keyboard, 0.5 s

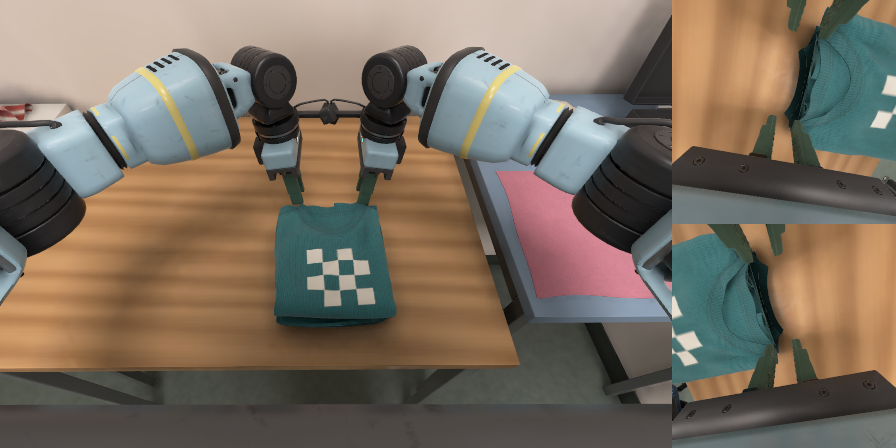R 50 447 398, -15 98 -13, -2 13 99, 23. L -71 448 398, 14 98 -13, 1 -14 -99, 23. Base. Head 0 54. Camera 513, 0 81 59, 100 0 0

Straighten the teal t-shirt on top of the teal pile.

R> d4 r31 w4 i5 z5 L> a3 r30 w5 i5 z3
